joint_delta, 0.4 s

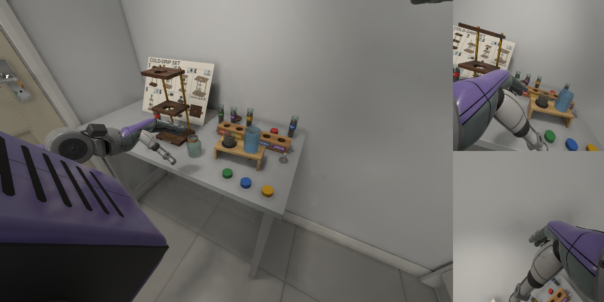R joints 131 21 -58 135 -150 94 -30, 443 93 484, 44 89 -14, 89 -43 15, 96, tips 15 -12 123, 21 106 124, 4 106 125, -13 107 122. L joints -29 40 66 132 85 -31 41, 377 419 167, 61 -53 -59, -75 -62 -21, 96, tips 15 12 123, 21 -106 124, 4 -106 125, -13 -107 122. Torso joints 318. Base. Camera 179 57 450, 58 52 -63, 66 -75 0

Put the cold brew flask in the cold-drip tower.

L495494485485592465517500t500500500m500500500
